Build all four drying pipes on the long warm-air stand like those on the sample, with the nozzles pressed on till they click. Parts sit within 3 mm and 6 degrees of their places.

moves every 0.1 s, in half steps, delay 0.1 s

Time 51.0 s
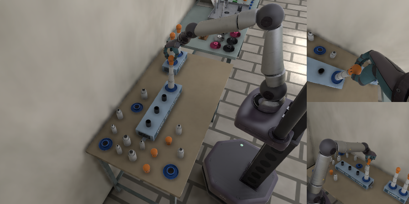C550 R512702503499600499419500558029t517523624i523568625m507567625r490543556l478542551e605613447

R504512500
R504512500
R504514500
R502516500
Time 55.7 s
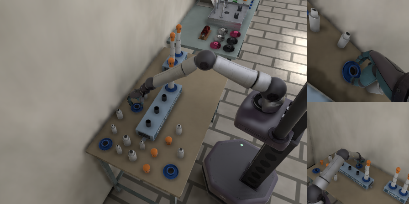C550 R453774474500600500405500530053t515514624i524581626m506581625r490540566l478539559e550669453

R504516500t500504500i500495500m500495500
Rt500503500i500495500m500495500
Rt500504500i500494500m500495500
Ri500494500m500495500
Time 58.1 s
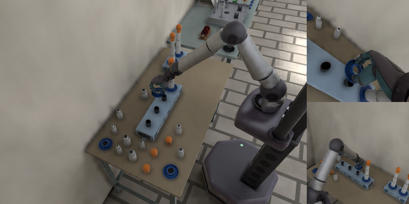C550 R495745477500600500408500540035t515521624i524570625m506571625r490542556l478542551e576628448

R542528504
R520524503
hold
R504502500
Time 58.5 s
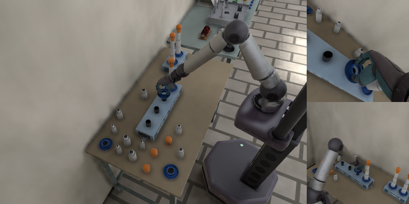C550 R500750478500600500409500541035t515521624i524570625m506571625r490542556l478542551e576628448

hold
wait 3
R502502500498500502500
R500508500496500502500
R502512500
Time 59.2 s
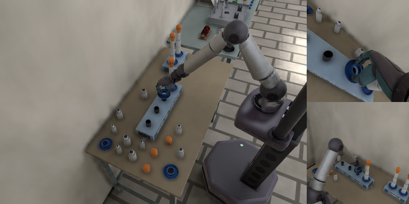C550 R500750478500600499409500541035t515521624i524570625m506571625r490542556l478542551e576629449

R502512500
R502512498498500500500
R502512500
R502512500
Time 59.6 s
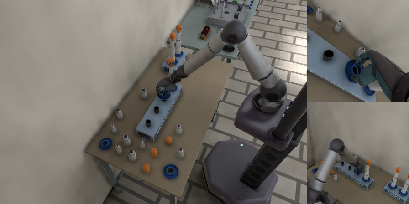C550 R499753478500600498409501541035t515521624i524570625m506571625r490542556l478542551e575630450

R502512502
R502512500
R502512500
R502512500
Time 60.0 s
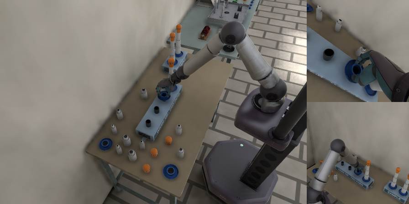C550 R499755478500600498409501541035t515521624i524570625m506571625r490542556l478542551e574631450

R504512500
R504512500
R504512500
R502512500
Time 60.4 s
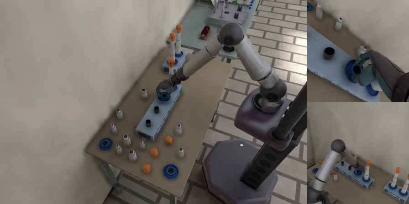C550 R500758478500600498409501541035t515521624i524570625m506571625r490542556l478542551e572633451

R502514500
R502514500
R502512502
R502512502
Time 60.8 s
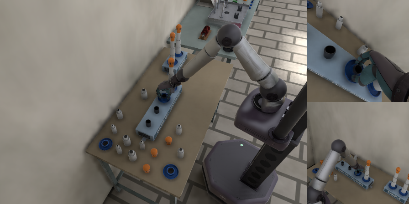C550 R499760478500600498409501541035t515521624i524570625m506571625r490542556l478542551e571634451

R504512502
R504510500
hold
hold
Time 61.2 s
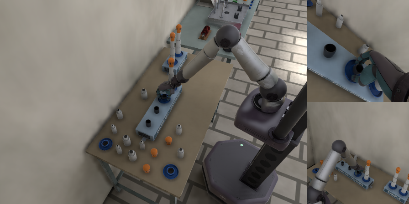C550 R500762478500600498409501541035t515521624i524570625m506571625r490542556l478542551e570635451

Rt504538486i497480494m500481493
R502498500t501515497i499492498m500493498
R502492500t500499500i500501500m500501500
R502486500t500497500i500503500m499503500
R502470500t500496500i500505500m500504500
R500454502t501486500i500515500m500515500r500498503l501498502
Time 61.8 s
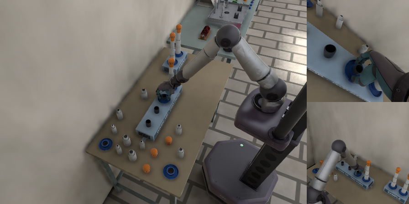C550 R500759478500600498409501541043t515517624i524575625m506575625r490542556l478541551e571634451

R482438513500502500500r500498506l501498505
R461434526t500492500i499509500m500509500r500500505l500499504
R430452543502504500500t500499500r500500503l500499503
R406476556502506500500m500499500r500500502l500500502
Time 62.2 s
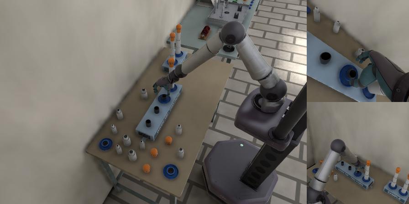C550 R492750483500600499410501543065t515506624i524587626m506587625r490541562l478539556e574632452

R392504564502508500500
R390520564502508500500r500500502l500500502
R402530560502508500500r500500502
R416530549502506502500l500500502
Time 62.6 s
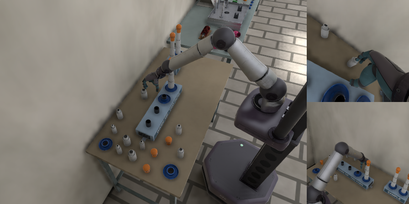C550 R475752492501600499411501546065t515507625i524587626m506586625r490541564l478539558e565644456

R437526536r500500502
R457518526502504502500
R477510517
hold
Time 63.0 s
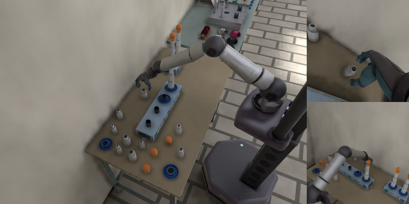C550 R466756497501600500413501549065t515507625i524587626m506586625r490541566l478539559e559654458

hold
hold
hold
R502518500t500504500i500496500m500495500
R502538500
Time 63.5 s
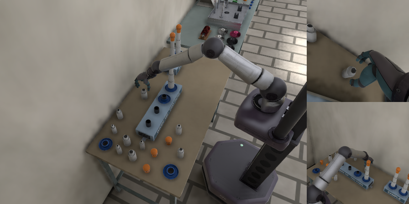C550 R466758498500600500413500549061t515508625i524585626m506584625r490541566l478539559e559655458

R502558500t500504500i500496500m500495500
R502560500t500504500i500495500m500495500
R502548500t500504500m500495500
R502532500t500504500i500495500m500495500
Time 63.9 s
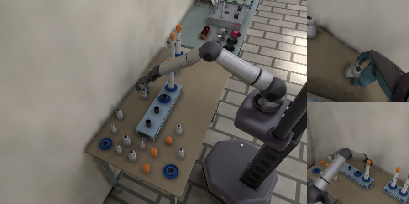C550 R465767498500600500413500549051t515513625i524580626m506578625r490541566l478539559e556661459

R504516500t500504500i500495500m500495500
Rt500504500i500494500m500495500
Rt500504500i500494500m500495500
Rt500504500i500494500m500495500
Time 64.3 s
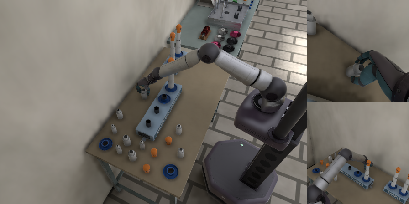C550 R466769498500600500413500549040t516517625i524573626m506572625r490541566l478539559e555662459

Rt499505500i500494500m501495500
Rt499500500i500497500m501499500
Rt501518496i499492498m500492497r500500499l501500499
R502498500t503536489i498484495m499484493r500500497l501500497
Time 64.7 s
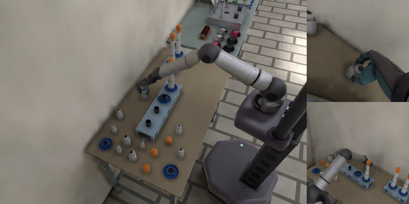C550 R466769498500600500413500549035t515519624i524569626m506569625r490541565l479539559e555662459

R502492500t506548480i497477492m499478490
R502484500t505545481r500500497
R506466498t506546479i497475491m499476489r499500497l500500498
R512452494l500500498
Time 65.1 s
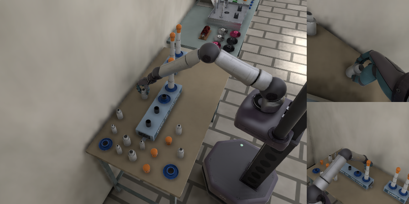C550 R466766498500600500413500549032t516522624i524567625m507570625r490540561l479539555e556661459

R527434485500498500500r500500497l500501498
R543424476500496500500
R561418466i497478492m498475489r500501497l500501498
R572418459500494500500
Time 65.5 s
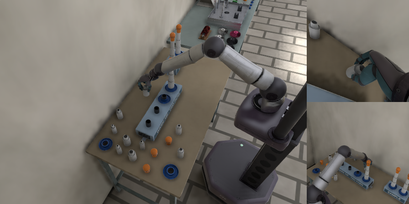C550 R473754493500600501412500547032t517522624i524567625m505569625r490541558l478541553e561649456

R580422455
R586426453498494500500i497477492r500501498l500501498
R590434450498494500500
R594444448498494498500t502545480r500501499
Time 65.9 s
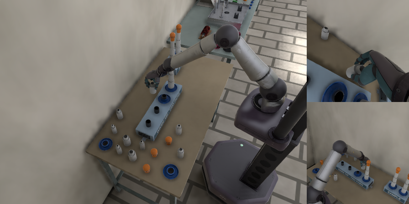C550 R487742485499600500410499544031t518522624i524567625m503569625r490542556l478542551e573632452

R588464451500494498500
R576486457500494498500
R555510470
R531522483
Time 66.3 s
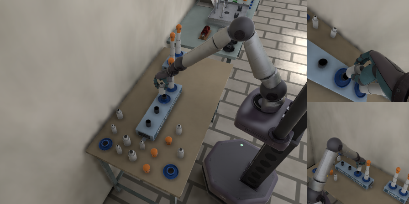C550 R499740478500600500409500542031t518522624i524567625m503569625r490542556l478542551e582624447

R516520493
Rt501545479r500501499
hold
Rt499539485i496483494m503479491
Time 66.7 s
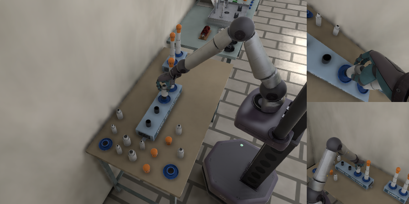C550 R500742478500600500409500542030t516522624i525566625m502569625r490543556l478542551e581624447

Rt499533489i496486496m503481493
Ri497486495
R500502496502500502500
R498506494504500502500
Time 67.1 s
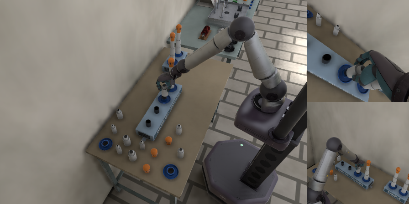C550 R500742478500600501409500541031t512521624i525565625m505570626r490543556l478542551e581624447

R498510492506500502500
R498510494506500502500t505534489
R500510498
R502510500
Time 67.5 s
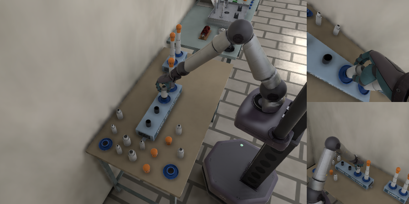C550 R499744477499600504409498541031t513521624i525565625m505570626r490543556l478542551e578625442

R502512500
R502512500
R502512500
R502512500
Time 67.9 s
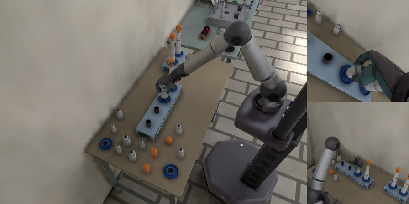C550 R499746477499600504409498541031t513521624i525565625m505570626r490543556l478542551e576627442

R504512500t505534488i496486495m501480491
R504512500
R504512500
hold
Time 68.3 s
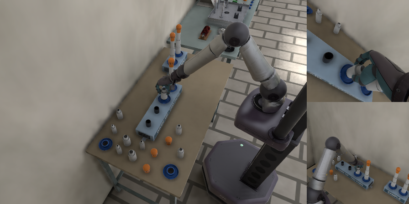C550 R499749477499600504409498541032t514521624i524566625m506570625r490543556l478542551e575628442

R502504500
Rt505537486i497483494m499479491
Rt506540485i497482494m499478491
Rt507544482i496480493m499476490
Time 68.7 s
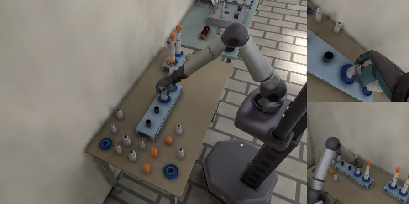C550 R499749477499600504409498541032t515521624i524566625m506570625r490543556l478542551e574628442

Rt505539485i497482494m500478491
Rt502517496i498492498m500491497
R504498500t499499500i501500500m500501500
R504494500t499497500i500503500m500503500
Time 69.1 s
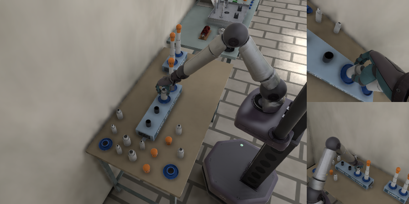C550 R499749477499600504409498541035t515520624i525568625m505571626r490543556l478542551e574628442

R504488500t499495500i500505500m501505500
R504472500t500488500i500515500m501513500r500499504l500499503
R504454498t500490500i499514500r500499503
R507436486500496500500t500495500i499509500m500507500r500498507l501498506
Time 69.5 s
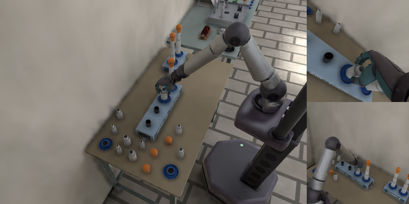C550 R499745477499600504409498541056t515510624i525580625m506582626r490542558l478541553e577626442

R513420469498492500500r500499504l500499504
R526432437498486500500t500501500l500500503
R538454406498480500500t500501500r500500502l500500502
R546492384498476498500
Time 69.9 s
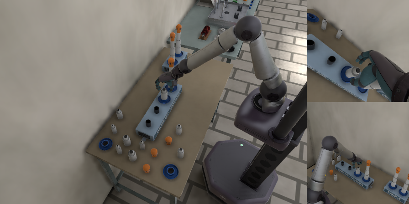C550 R503734465499600503406498533058t515510624i524583625m506584626r490541563l478540558e587619439

R547520378498474498500r500500502
R547542380498474498500r500500502l501500501
R547554382498474500500
R548564386498474500500
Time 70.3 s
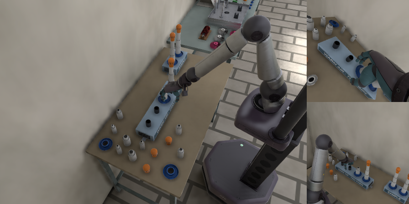C550 R510740447499600502402499521058t515510624i524583625m506584626r490541565l479540559e589617432

R546570388498476498500l500499501e464518447
R542568400498478498500e460524448
R537562413498480498500e460526450
R529548433498484500500
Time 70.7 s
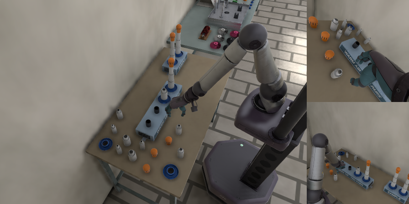C550 R517751430500600501400500507058t515510624i524583625m506584626r490541566l479539560e582620423

R520534453498490500500
R513520471498494500500
hold
hold
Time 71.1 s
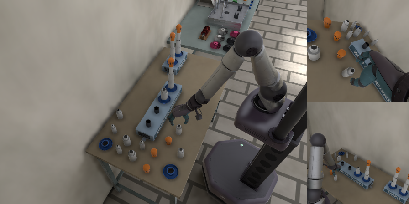C550 R519756423500600500400500502058t515510624i524583625m506584626r490541566l479539560e579623419

R504500500
hold
R502500500t500504500i500496500m501496500
R502516500t500505500i500495500m501495500
R502536502t500505500i500495500m500494500
R502554502t500504500i500495500m500494499
